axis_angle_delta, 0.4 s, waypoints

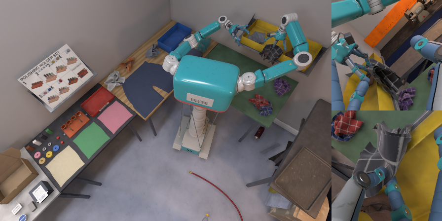R 444 -405 1294, -1 -1 -100, 94 -34 0, 0, tips 0 -8 125, 75 0 122, 0 6 127, -83 0 119. L 419 -173 1343, -53 -85 -1, -85 53 0, 79, tips 0 46 124, 90 0 114, 0 -46 123, -95 0 110. Base. Camera -792 -85 2350, 40 22 -89, 35 -93 -8

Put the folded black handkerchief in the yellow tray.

right position: 10.4 -3.9 -7.4; rotation: -0.46 -0.89 0.03 0.2; thumb: 0.0 2.0 -1.2; index: 0.1 0.0 0.0; middle: 0.0 -3.0 -1.8; ring: -0.2 0.0 -0.1
left position: 0.0 0.0 0.0; thumb: 0.0 0.0 0.0; index: 0.4 0.0 -0.4; middle: 0.0 0.0 0.0; ring: -0.2 0.0 -0.2
base: 0.0 0.0 0.0
